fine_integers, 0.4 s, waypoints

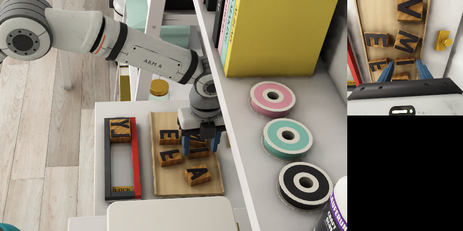R 767 83 42, 1 0 -100, 98 22 1, 59. Camera 654 -685 893, 4 72 -70, 100 0 6
76709,8332,4218,19613,24433,146,5859

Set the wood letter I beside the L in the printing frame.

76737,8344,3652,19609,24422,162,3959
